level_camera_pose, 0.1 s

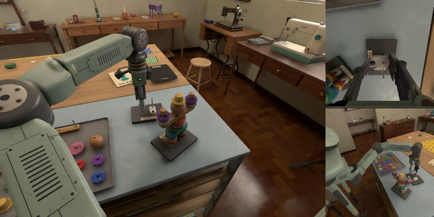R -91 394 529, 1 100 0, -20 0 98, 46. Base. Camera 1338, 0 64 77, 100 0 0
R477599382501600500480500598046 B500500500

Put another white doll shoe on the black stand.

R477606382501600500480500598037
